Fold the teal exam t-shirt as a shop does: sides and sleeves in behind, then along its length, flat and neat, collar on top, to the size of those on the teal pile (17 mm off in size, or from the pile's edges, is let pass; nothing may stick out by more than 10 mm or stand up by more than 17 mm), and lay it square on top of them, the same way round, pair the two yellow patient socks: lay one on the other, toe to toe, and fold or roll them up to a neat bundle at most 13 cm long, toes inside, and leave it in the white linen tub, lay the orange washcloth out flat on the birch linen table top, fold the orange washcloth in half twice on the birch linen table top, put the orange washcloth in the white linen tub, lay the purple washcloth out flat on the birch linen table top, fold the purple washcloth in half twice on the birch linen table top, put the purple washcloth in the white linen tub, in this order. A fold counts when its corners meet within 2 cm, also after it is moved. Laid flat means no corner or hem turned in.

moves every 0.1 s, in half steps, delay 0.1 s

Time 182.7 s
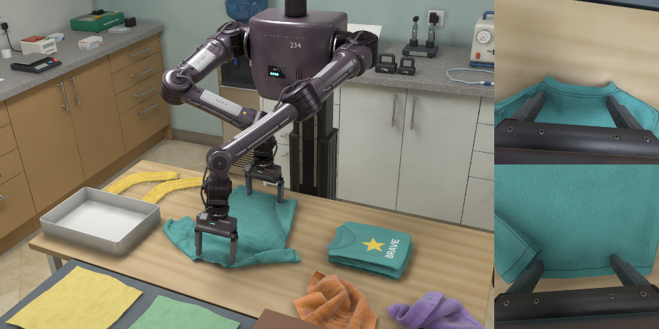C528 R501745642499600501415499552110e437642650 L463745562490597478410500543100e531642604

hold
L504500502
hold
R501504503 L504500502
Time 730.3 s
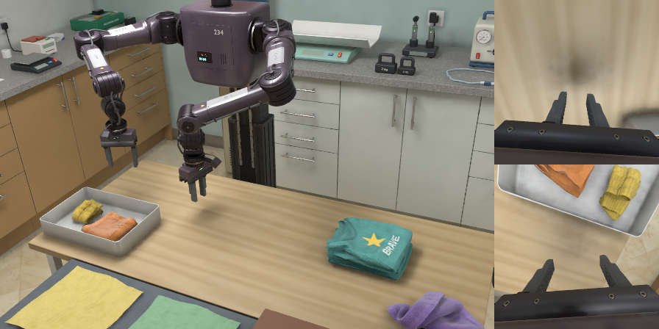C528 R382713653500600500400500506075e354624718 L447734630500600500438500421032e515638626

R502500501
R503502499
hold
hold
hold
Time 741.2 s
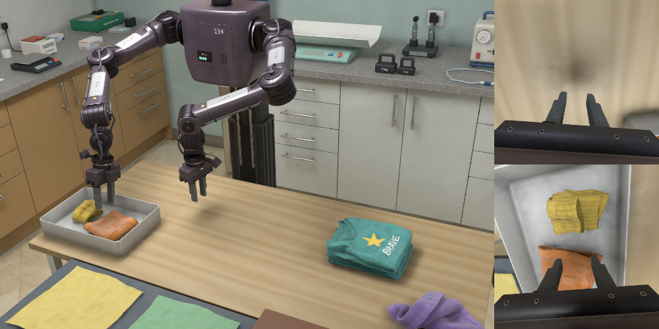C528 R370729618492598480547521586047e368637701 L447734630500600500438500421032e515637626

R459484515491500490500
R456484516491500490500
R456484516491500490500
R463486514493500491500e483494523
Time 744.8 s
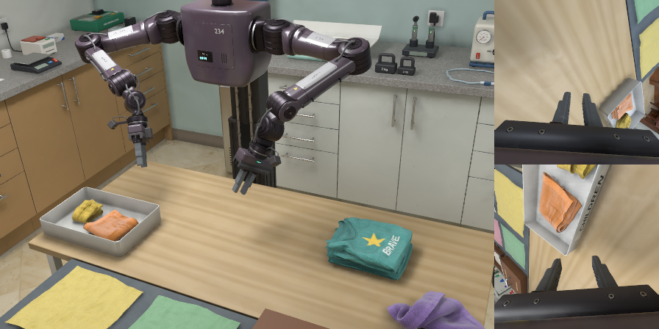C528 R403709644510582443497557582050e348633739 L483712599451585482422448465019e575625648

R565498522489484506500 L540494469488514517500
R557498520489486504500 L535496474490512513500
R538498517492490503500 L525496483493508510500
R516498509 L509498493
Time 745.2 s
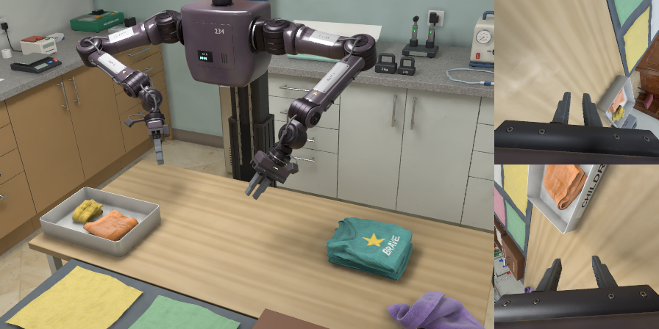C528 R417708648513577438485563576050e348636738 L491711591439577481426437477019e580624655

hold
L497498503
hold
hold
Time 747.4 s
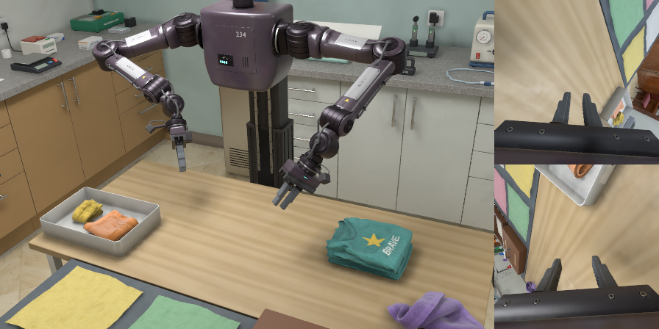C528 R438709632513577437484564575050e370636721 L513711574439577481427436477019e602624638

B510556501
B510558500
B511560500
B511561500
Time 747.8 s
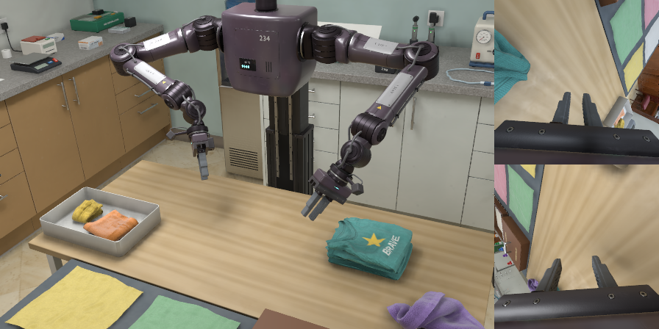C528 R458709616513577438484564575050e389636706 L532711559439577481427436477019e621624623

B511562500
B511562500
B511562501
L498498504 B511561501
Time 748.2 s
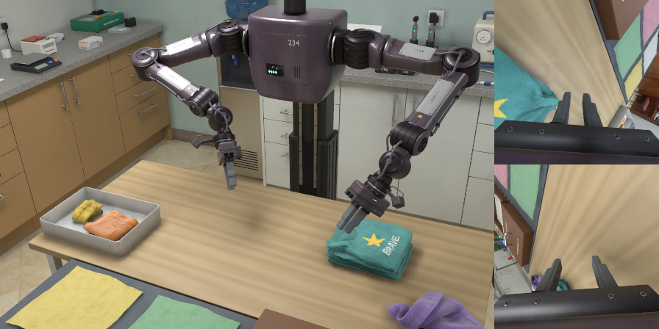C528 R477709601513577437484564575050e411636688 L552711544438577481427436477019e643624606

B511559500
B511557500
B510555500
B509552500
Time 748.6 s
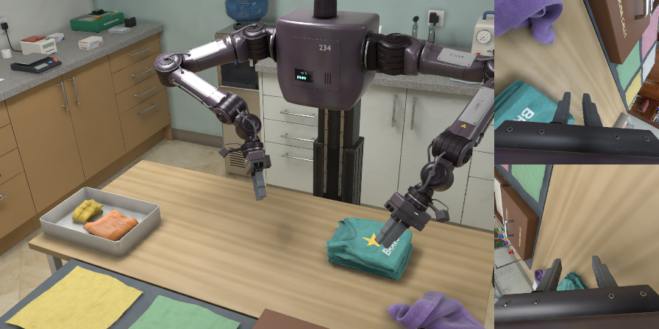C528 R501709582513577438484564575050e432636671 L576711525438577481427436477019e664624589

B509548500
B508544500
B507540500
B506535500
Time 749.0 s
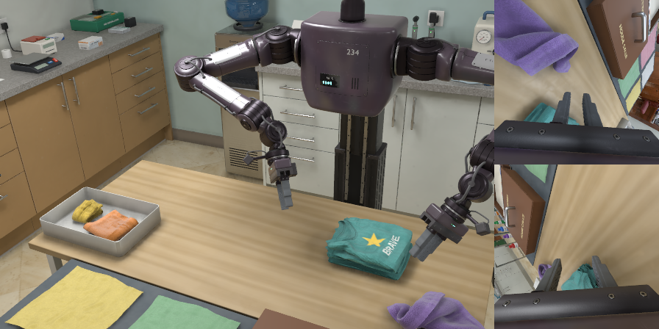C528 R518708568513577438484564575050e449636658 L593711511438577481427436477019e681624575

B506530500
B505525500
B503519500
B502513500
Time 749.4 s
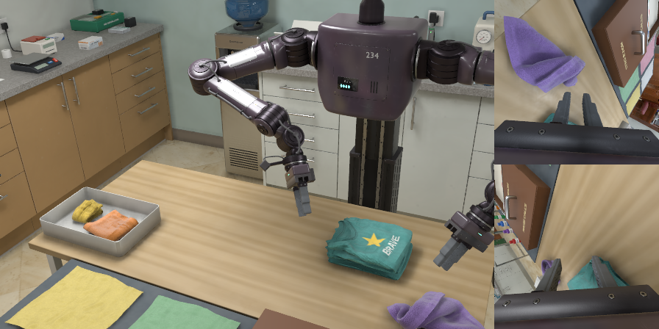C528 R529709559513577438484564575050e460636649 L604711502438577481427436477019e692624566

R498498505498500499500 B501508500
hold
hold
hold
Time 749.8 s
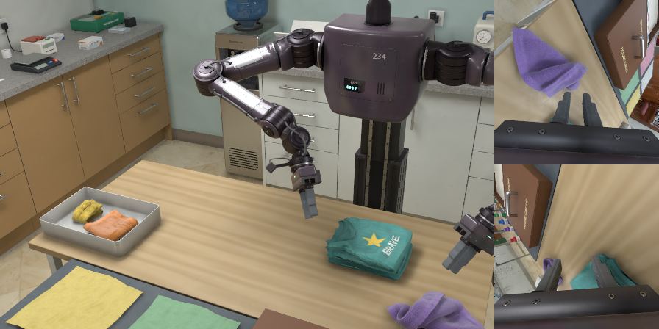C528 R533708557513577437484564575050e463636647 L607711500438577481427436477019e696624564

hold
hold
hold
hold
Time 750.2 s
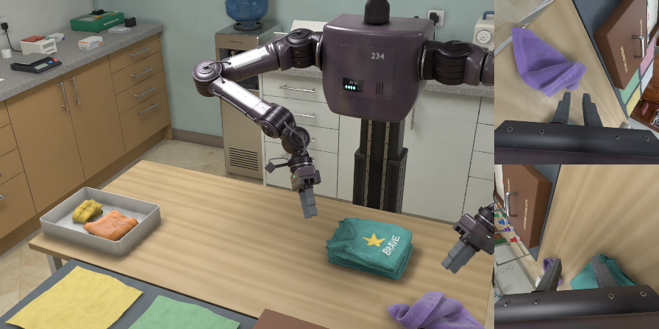C528 R532709557514577437484564575050e463636647 L607711500438577481427436477019e696624564

hold
hold
L503500512498494504511
L510502522494488508500
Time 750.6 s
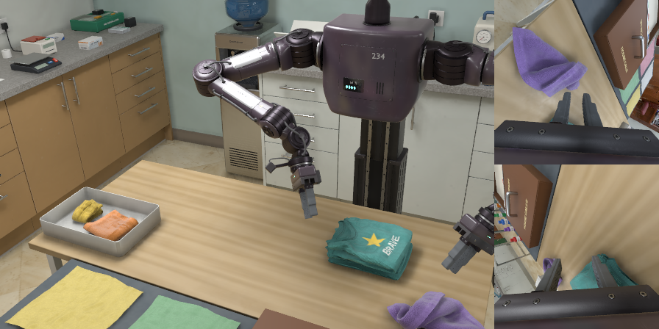C528 R532709557513577437484564575050e463636647 L607711500438576481427435477019e696624564

L515506531493484510500
L516508533493482512500
L514510532492480514500
L513514534491476516500
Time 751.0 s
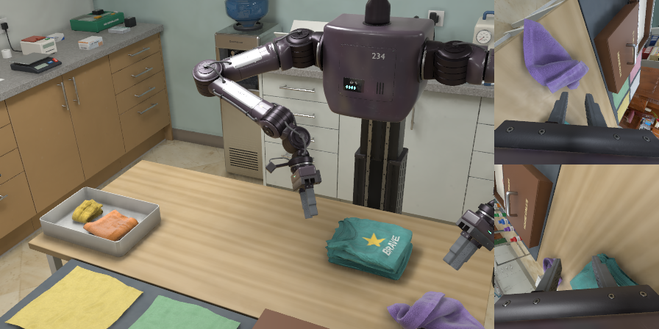C528 R533708557513577437484564575050e463636647 L611713506435570469436428472030e700622571

L512516532490476518500
L511518529490476518500
L508520526488474517500
L506522522488474517500
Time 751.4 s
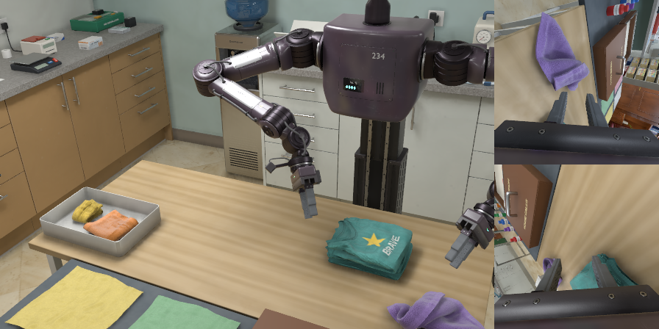C528 R532708557513577437484564575050e463636647 L614717512435559452452419466030e703621576

L504522517487474516500
L503524514483474514500
L501528513483476514500
L501528512484478512500e462568462
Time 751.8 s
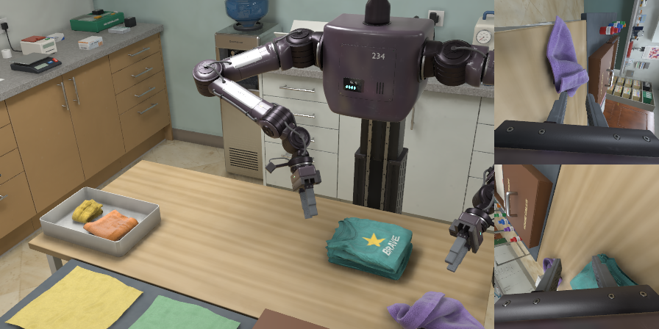C528 R532709557513577437484564575050e463636647 L615723516440546435468411467030e698627569

L502526510485478513500
L500526509486480511500
L498522505487484510500
L498520504491486507500
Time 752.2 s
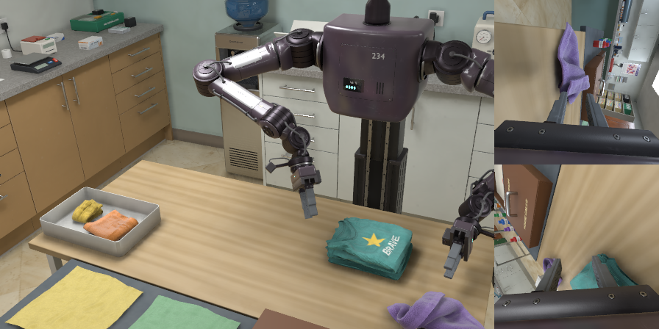C528 R532708557513577437484564575050e463636647 L615730518447533422481406473030e690642562

L499510502494490504500
hold
L499498502500500500500
hold
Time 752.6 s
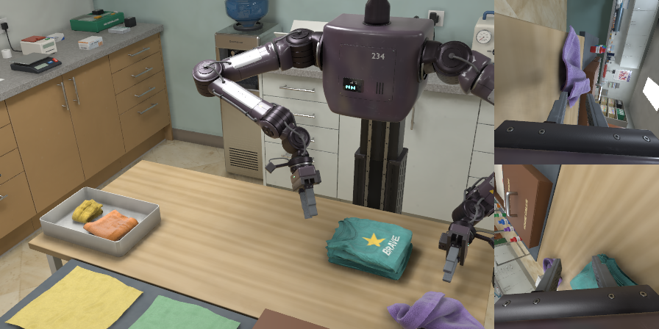C528 R532709557514577437484564575050e463636647 L615732518451529418485404475030e685650561

hold
L503496499498508499510e512490507
L504494495497516497500e521480511
L505492493496520494500
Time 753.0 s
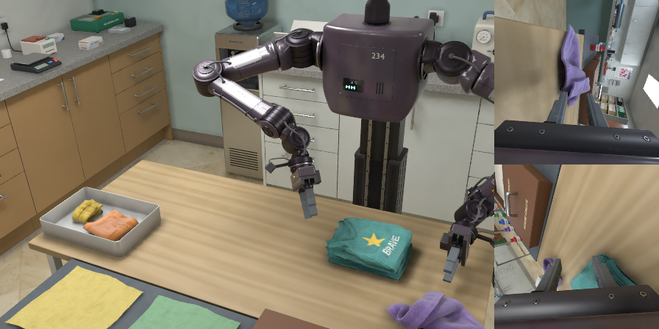C528 R532709557514577437484564575050e463636647 L615731517447529420483404476030e686649562

L504492491496524494500
L505494489494528493500
L505496489495530491500
L504496491495532491500
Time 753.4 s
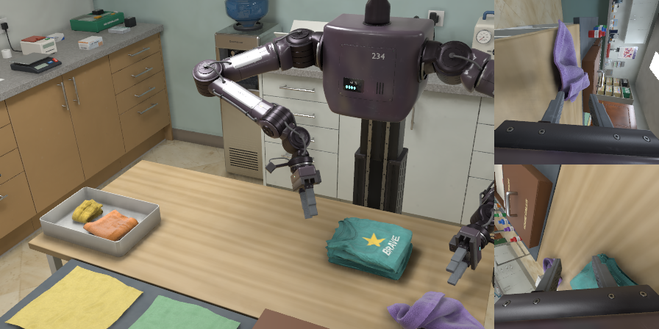C528 R532709557513577437484564575050e463636647 L616730515434529430474405484040e690643563

L501496492494532493500
L499498493492532492500
L497498492492532494500
L497500492492532494500
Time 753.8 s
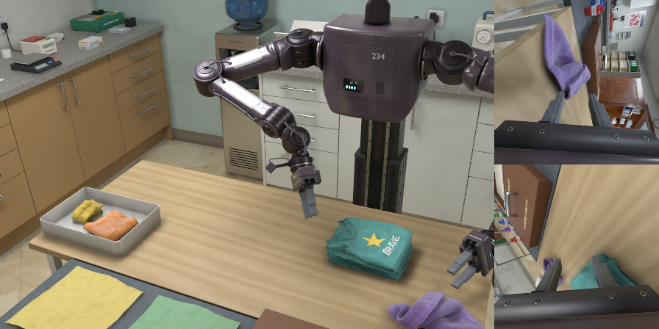C528 R532708557513577437484564575050e463636647 L616730512421530447466406496040e692638563

L494502493492530494500
L492502492493528497500
L492504494493526497500
L492504494493522497500
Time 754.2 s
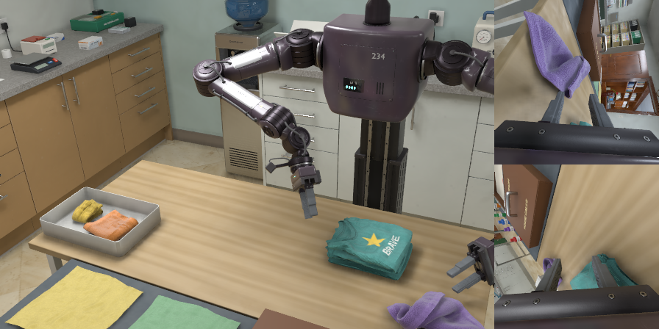C528 R532709557513577437484564575050e463636647 L615731510412530464464407509040e691639561

L493504497495518498500
hold
hold
hold
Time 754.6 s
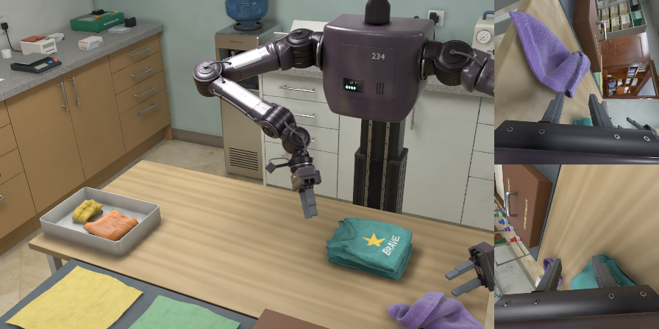C528 R532709557513577437484564575050e463636647 L614732509409530472464408516040e688640559

L496498500501500498508
L491498500
L489498500
L487498499
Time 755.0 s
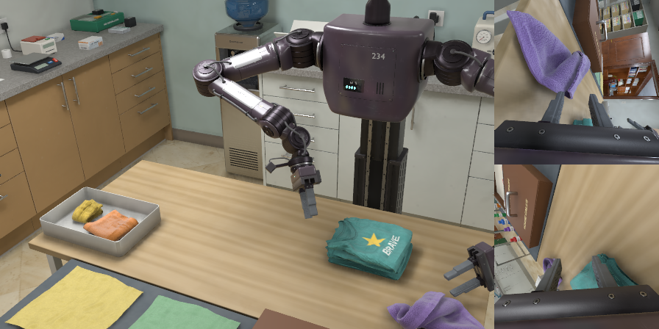C528 R532708557513577437484564575050e463636647 L613732509409531473464408516040e688640559

L486498498499500497500
L485498500
L485498500
L483500499501502498500
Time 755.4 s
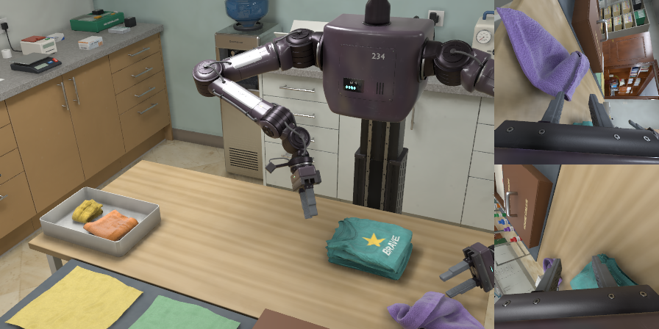C528 R532709557513577437484564575050e463636647 L610732508409532473463409516041e688640559

L484500497502502496500
L484500497502500496500
L485502500500500496500
L485502500500500496500
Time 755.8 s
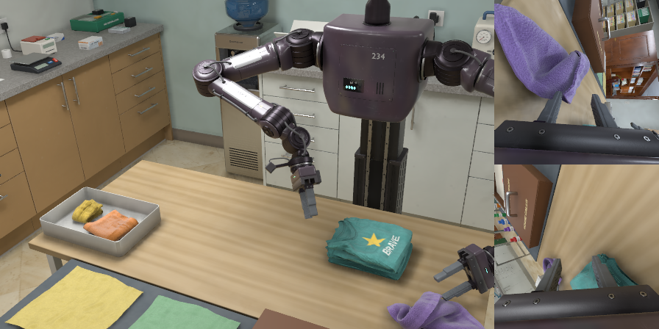C528 R532709557513577437484564575050e463636647 L607733507410535473461409515048e687640558

L487502499
L487502499502500496500
L490500498
L492500499
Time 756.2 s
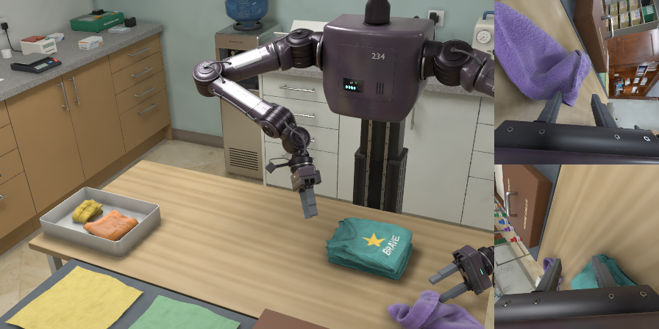C528 R532708557513577437484564575050e463636647 L604733506411537474458410515048e686640557

hold
hold
hold
L497502503501498492500
L497506503503498488500
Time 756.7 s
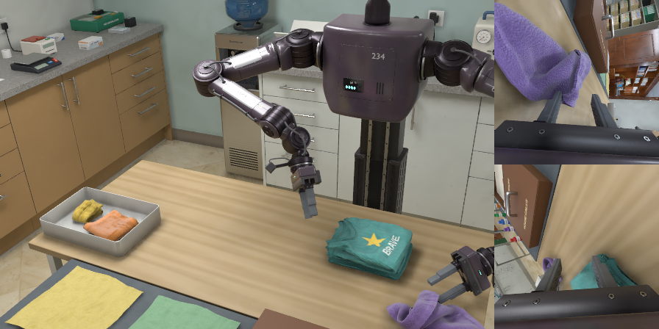C528 R532708557513577437484564575050e463636647 L603734506411537474458410515048e686640556

L499508502504500486500
L499508502504500486500
L499504502
hold
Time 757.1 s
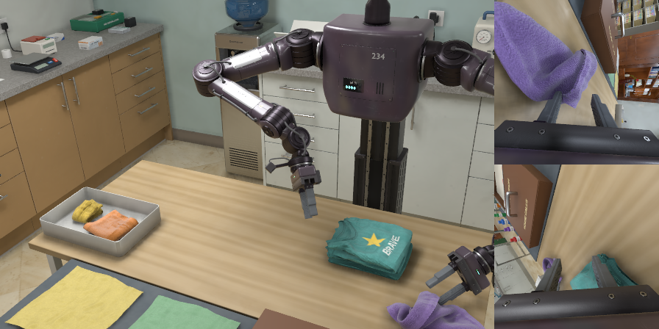C528 R532709557513577437484564575050e463636647 L603736506415546474449415512048e686637556

hold
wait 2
L501498503
L505498504
L510498507
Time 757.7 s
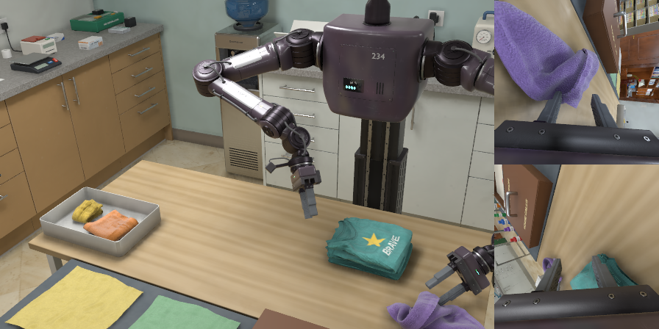C528 R532709557513577437484564575050e463636647 L603736506416547474449415512048e686637556

L512498507
L510500507
L508500506
hold
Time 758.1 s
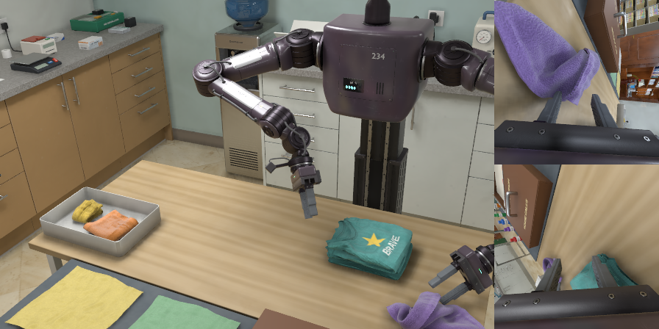C528 R532708557513577437484564575050e463636647 L605736507416547474449415512048e687637557

hold
L499498502502502501500
hold
L499498502500500500500
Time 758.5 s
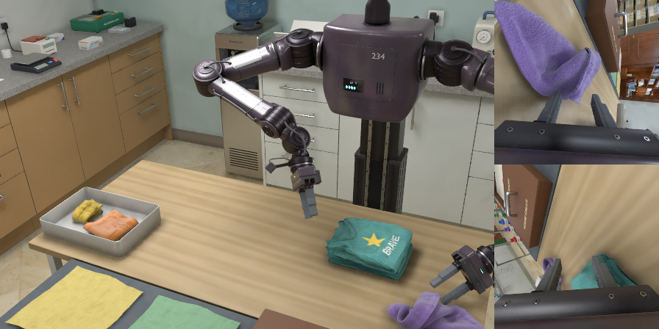C528 R532709557513577437484564575050e463636647 L606736507415547475449415512048e688637557

hold
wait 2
L497498501
L494498499
L489498500e488502488
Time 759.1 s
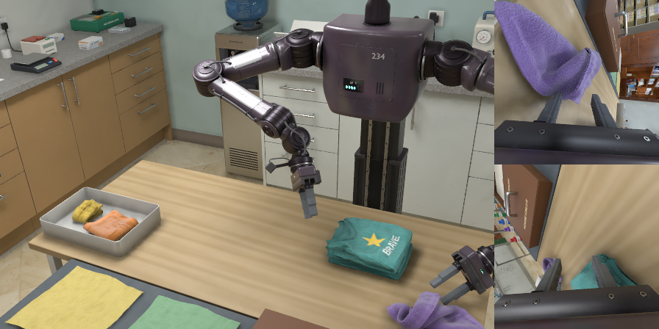C528 R532708557513577437484564575050e463636647 L606736507415547475449415511048e687637557

L489500500
L490500498498500499500
L490500498
L492498499
